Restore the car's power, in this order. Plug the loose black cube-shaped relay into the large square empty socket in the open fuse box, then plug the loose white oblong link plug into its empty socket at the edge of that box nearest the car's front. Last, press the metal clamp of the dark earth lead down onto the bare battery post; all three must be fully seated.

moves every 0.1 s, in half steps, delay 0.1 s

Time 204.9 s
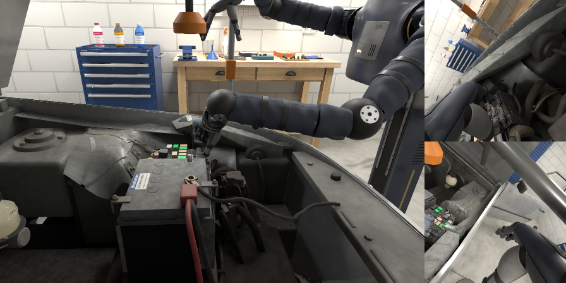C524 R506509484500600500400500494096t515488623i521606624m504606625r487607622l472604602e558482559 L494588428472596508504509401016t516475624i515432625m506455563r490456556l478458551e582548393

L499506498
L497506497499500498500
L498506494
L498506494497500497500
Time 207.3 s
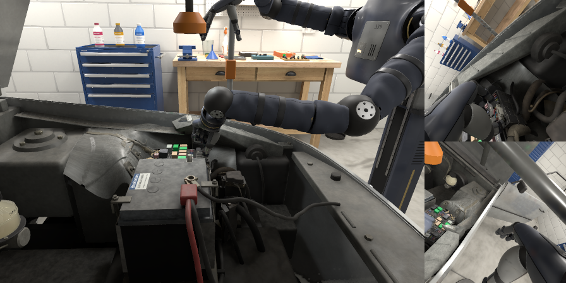C524 R506509484500600500400500494096t515488623i521606624m504606625r487607622l472604602e558482559 L494588428477597503505504400015t513473624i515431625m506455563r490456556l478458551e580546394

L496490501496500495500
L497486503496500495500
L497484503496500495500
L496488501498500494500
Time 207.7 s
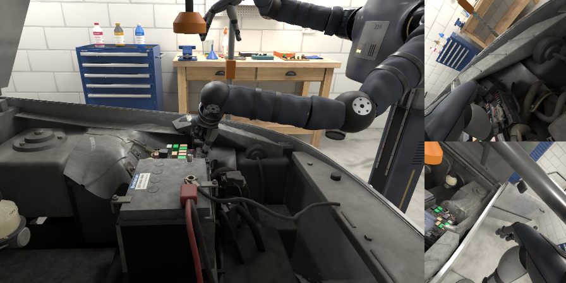C524 R505509484500600500400500494096t515488623i521606624m504606625r487607622l472604602e558482559 L494586428481598500505501400015t512474624i515431625m506455563r490456556l478458551e579544395

Lt503485497
hold
hold
L500498500
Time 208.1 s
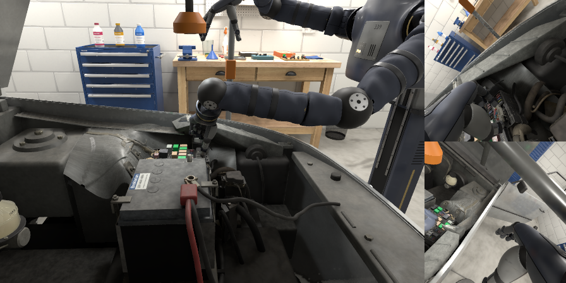C524 R505510484500600500400500494096t515488623i521606624m504606625r487607622l472604602e558482559 L493585428483598500505500400016t512474624i515432625m506455563r490456556l478458551e577542396

hold
hold
L503478487500498500500t503484496i502515496
L503454469500494500500
L493440448500480497500
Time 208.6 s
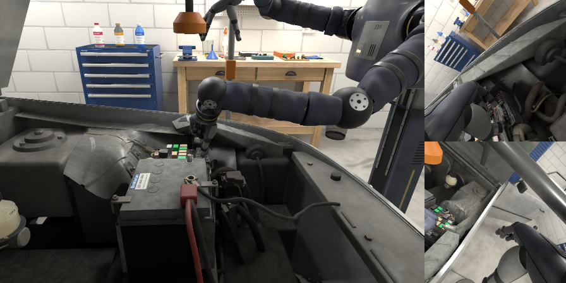C524 R505510484500600500400500494096t515488623i521606624m504606625r487607622l472604602e558482559 L493584427483599499506500400016t513474624i515432625m506455563r490456556l478458551e577542395

L480440436502464496500
L470444426502454493500
L464452423502450493500
L461466423503446495500
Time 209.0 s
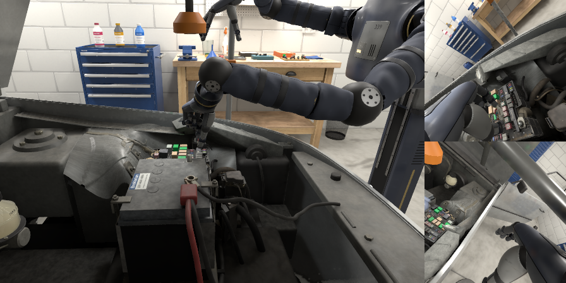C524 R505509484500600500400500494096t515488623i521606624m504606625r487607622l472604602e558482559 L490571414486599497529501404016t513474624i515432625m506455563r490456556l478458551e577537389

L461482423503446495500t504484496
L464498426503448495500
L467510436502454496500
L478528458502468499500
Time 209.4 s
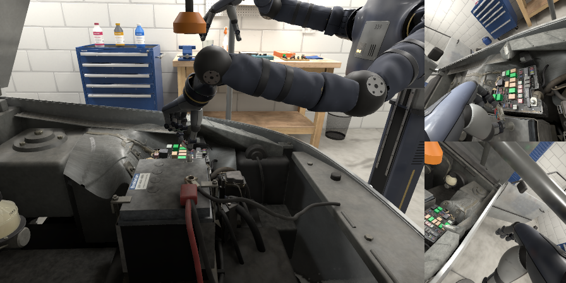C524 R505509484500600500400500494096t515488623i521606624m504606625r487607622l472604602e558482559 L482567397493600495563501423016t515474624i515432625m506455563r490456556l478458551e575531386

L490538482500484500500
L496534495
L500518500
L501508502
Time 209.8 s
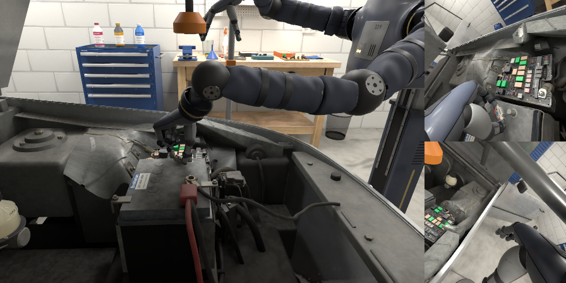C524 R505510484500600500400500494096t515488623i521606624m504606625r487607622l472604602e558482559 L479573392495600495574501433016t516474624i515432625m506455563r490456556l478458551e575531387

hold
L500502500
hold
Lt500484496
hold
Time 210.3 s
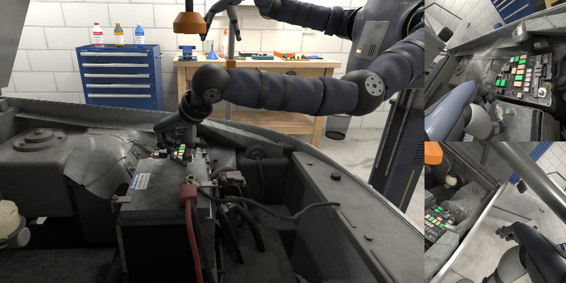C524 R505509484500600500400500494096t515488623i521606624m504606625r487607622l472604602e558482559 L479574392494600495574501433016t516474624i515432625m506455563r490456556l478458551e575532387

Lt500488497i501511497
Lt501496499i501504499
Lt501501500i500499500
Lt501502500i500498500
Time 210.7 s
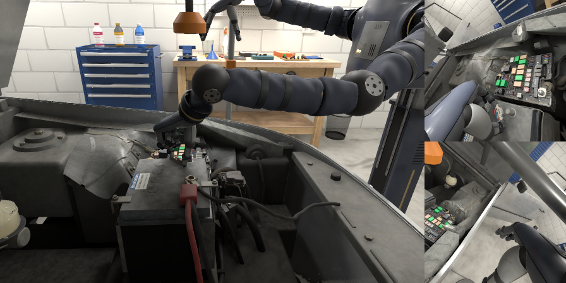C524 R505509484500600500400500494096t515488623i521606624m504606625r487607622l472604602e558482559 L479574392494600495574501433016t515475624i515431625m506455563r490456556l478458551e575532387

L500502500t501503500i500497500
Lt500503500i500497500
Lt501504500
hold
Lt501504500
Li500501500
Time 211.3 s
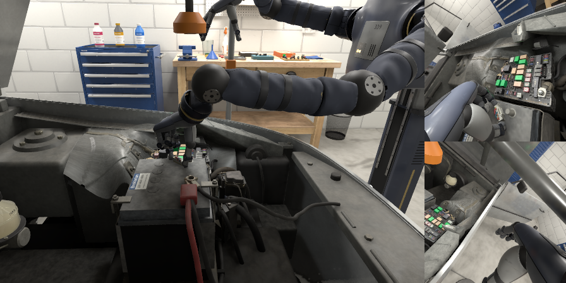C524 R505509484500600500400500494096t515488623i521606624m504606625r487607622l472604602e558482559 L479574392495600495574501433023t515479624i515427625m506455563r490456556l478458551e575531387

hold
L501500502497502503500
L503500503494502505500t500501501
L504500505494504505500
L504498505494504505500t500499500e513508487
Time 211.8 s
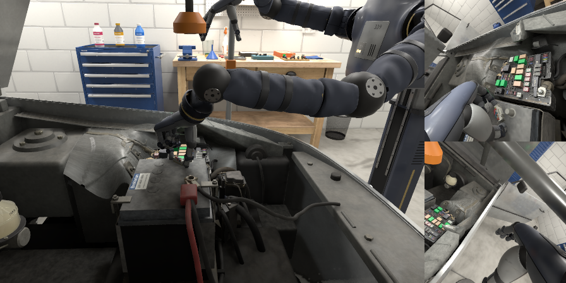C524 R505510484500600500400500494096t515488623i521606624m504606625r487607622l472604602e558482559 L479574392493599493574500432024t516481624i515428625m506455563r490456556l478458551e576533386

L503500503
L501500502498500501500i500499500m500500502r500501501l500501501
Lm500501505r500500503
Lm500501507r500502506l501502505
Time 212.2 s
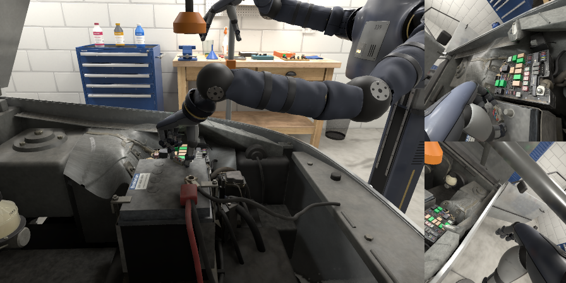C524 R505510484500600500400500494096t515488623i521606624m504606625r487607622l472604602e558483559 L480574392490599490573500431023t516480624i515428625m506455563r490457556l478458551e578534384

Lt500496500i500504500m500501509r500503509l501502508
L502500499500496500500t499495500
L500498500500492500500i500504500
Lt500496500i500504500
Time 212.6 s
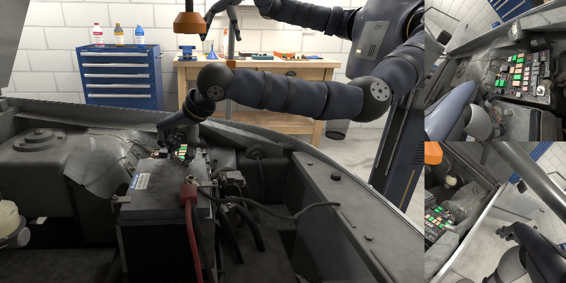C524 R505509484500600500400500494096t515488623i521606624m504606625r487607622l472604602e558483559 L480574392490599490573500432019t516477624i515430625m507457573r490460565l479461558e578534384

Lt500498499i500503499
L500500500t501492498i501509498m500500498r500499498l500500499
Lt501486496i502514496m500500497r500500497l500500497
Lt502485496i502514496m500500497l501500497
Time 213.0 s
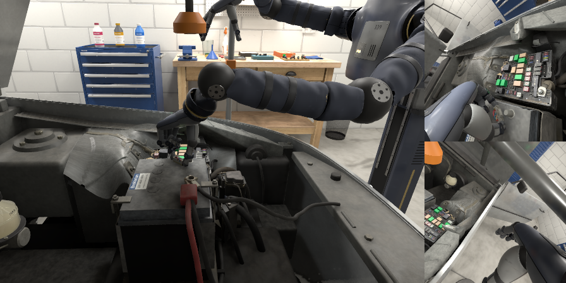C524 R505510484500600500400500494096t515488623i521606624m504606625r487607622l472604602e558483559 L480574392491599489575500434017t515476624i515431625m507457573r490460566l479461559e578535384

Lt501485496i502514496m500500497r500500497
L501496502m500500497r500500497l501499498
L503476503500502500500t501486497m500500497l500500498
L506456508500506500500m500500497r500500497l500500498
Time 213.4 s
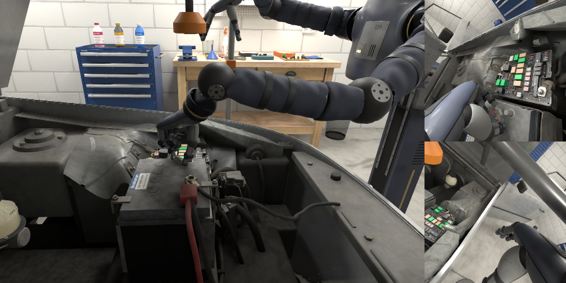C524 R505510484500600500400500494096t515488623i521606624m504606625r487607622l472604602e558483559 L480573393491599489575500434015t515475624i516432625m507457569r490460562l479461556e578535384

L517458530503524500500m500500497l500500498
L528476552506542500500m500500497r500500497l500499498
L533494564508550501500
L535510567507552499500m500499498r499499498l500499498
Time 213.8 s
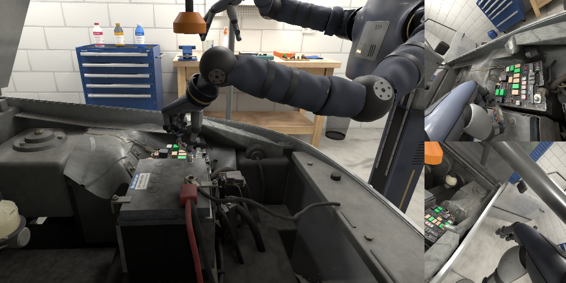C524 R505509484500600500400500494096t515488623i521606624m504606625r487607622l472604602e558483559 L483566399489599493563502422015t515475624i516432625m507457566r491460559l479460553e578534383

L535528570507548499500
L533540571506544498500
L529548569506540498500m500499499r500499499l500499499
L527554566506534498500
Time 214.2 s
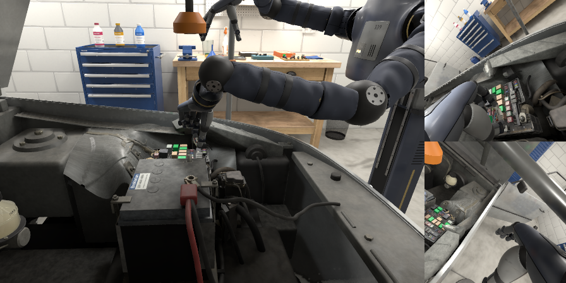C524 R505510484500600500400500494096t515488623i521606624m504606625r487607622l472604602e558483559 L490571414488599502532506405016t515475624i516432625m507456564r490459557l479459551e577537387

L519556557505526496500
L509554542503518497500r500498499
L502544527
L500532516
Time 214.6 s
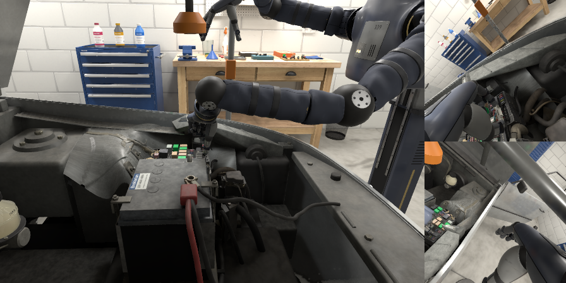C524 R505510484500600500400500494096t515488623i521606624m504606625r487607622l472604602e558483559 L494583426491599507512508401016t515475624i516432625m507455563r490458556l478458551e576540395

L500516506
hold
L500500500
hold
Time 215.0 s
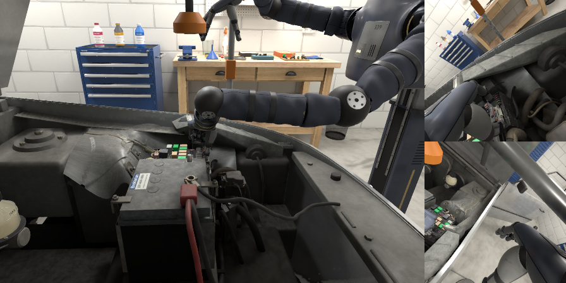C524 R505510484500600500400500494096t515488623i521606624m504606625r487607622l472604602e558483559 L494587428491599508511509401016t515475624i516432625m507455563r490457556l478458551e576541397

hold
L498502501500502497500
L496504501500502494500
L496504501500502494500
L497504500
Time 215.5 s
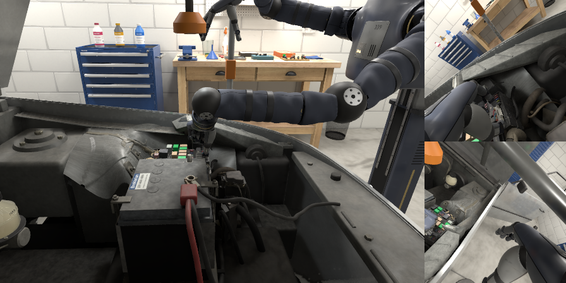C524 R505510484500600500400500494096t515488623i521606624m504606625r487607622l472604602e558483559 L494588428493599508510509401016t515475624i516432625m507455563r490457556l478458551e574540398

L498504501499500498500
L499502498
L499502498
L497502497501500504500
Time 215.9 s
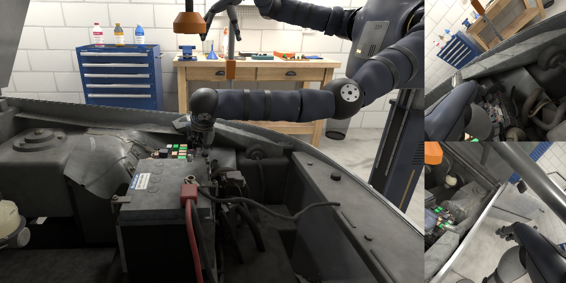C524 R505509484500600500400500494096t515488623i521606624m504606625r487607622l472604602e558483559 L494588428495600507510508401016t515475624i516432625m507455563r490457556l478458551e573538399

L499504496499500508500
L500504494499500511500
L503504495498498510500
L503504497496498508500
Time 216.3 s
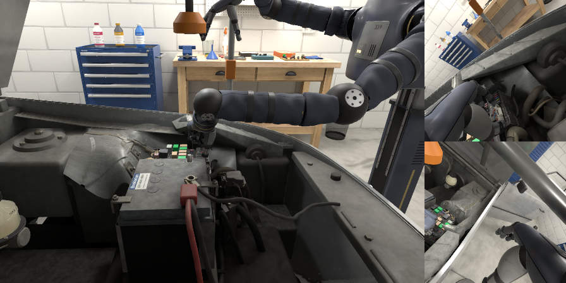C524 R506509484500600500400500494096t515488623i521606624m504606625r487607622l472604602e558483559 L494588428489599507510508401016t516474624i516432625m507455563r490457556l478458551e575540398

L503506500497500505500
L503506500495500504500
hold
hold
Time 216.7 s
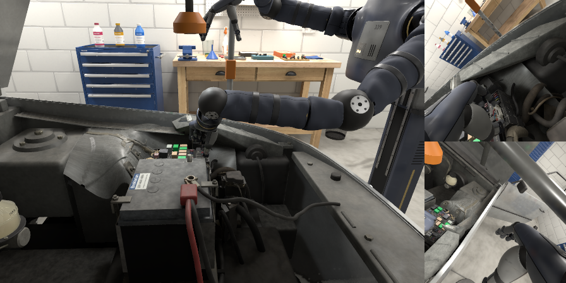C524 R505509484500600500400500494096t515488623i521606624m504606625r487607622l472604602e558483559 L494589428484599504510506401016t515474624i515432625m507455563r490457556l478458551e578543396

hold
Lt501493499i501508499
L502504499t500501500i500501500
Lt500502500i500498500
Lt500503500i500497500
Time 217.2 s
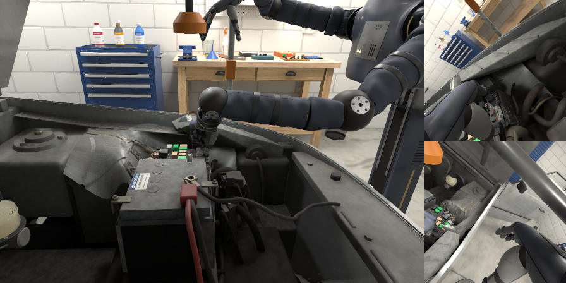C524 R505509484500600500400500494096t515488623i521606624m504606625r487607622l472604602e558483559 L494589428484599504510506401017t515475624i515431625m507455563r490457556l478458551e578544395

hold
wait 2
Li500497500
L500502500
L501498502
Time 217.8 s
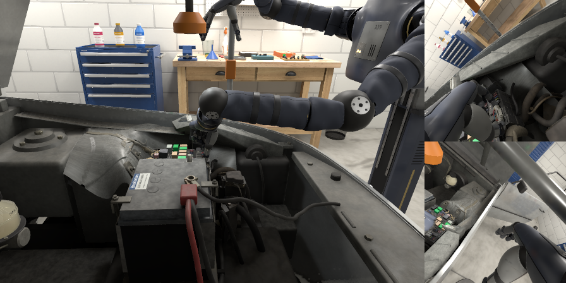C524 R505509484500600500400500494096t515488623i521606624m504606625r487607622l472604602e558483559 L494589428484599504510506401020t515477624i515430625m507455563r490457556l478458551e578544395

L501496502i500497501
Li500497501
Lt500501500i500500501m500501502r500501502l500501501
hold
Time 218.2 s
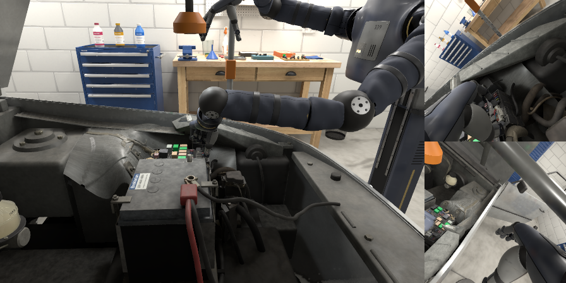C524 R505510484500600500400500495096t515488623i521606624m504606625r487607622l472604602e558483559 L494588428485599504510506401021t515477624i516428625m507455563r490457556l478458551e578544395

hold
Ll500500501
L500496500
L500486500i499500499
L500480500m500500502r500500501l501500501
